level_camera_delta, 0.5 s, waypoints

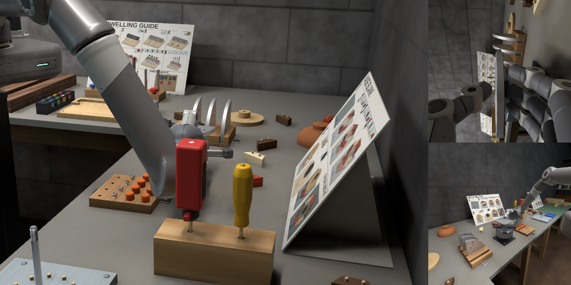R -41 370 1108, 8 7 99, -2 100 -7, 21, tips 0 -23 176, 30 21 178, 0 21 178, -30 21 178. Camera 478, 1 33 95, 100 -3 0

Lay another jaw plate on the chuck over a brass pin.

R492477459492513493496t500502500i500499500m500498500r500499500
